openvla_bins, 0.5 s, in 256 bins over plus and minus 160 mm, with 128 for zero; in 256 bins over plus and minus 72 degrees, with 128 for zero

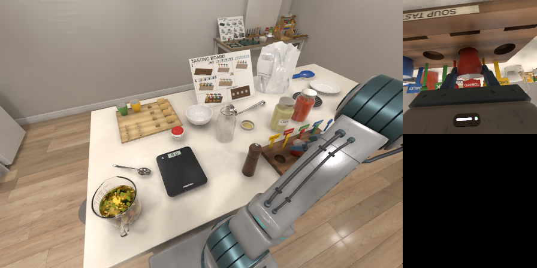R 434 52 766, -28 5 96, -92 27 -28, 58. Base. Head -24 44. Camera 643, 0 -72 -69

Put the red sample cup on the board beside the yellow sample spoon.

128 134 134 128 128 128 111 128 128 128 128 128
